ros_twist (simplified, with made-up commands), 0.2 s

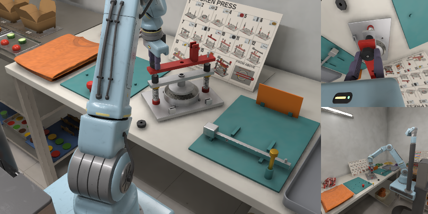R 519 241 1030, 1 1 -100, 40 92 1, 29. Base. Camera -248 -421 1580, 62 51 -59, 63 -78 -2

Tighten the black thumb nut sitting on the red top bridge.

twist: {linear: {x: 0.023, y: -0.020, z: 0.000}, angular: {x: 0.02, y: 0.02, z: -2.21}}
gripper: {position: 0.001}
cmd_vel: {linear: {x: 0.000, y: 0.000}, angular: {z: 0.00}}
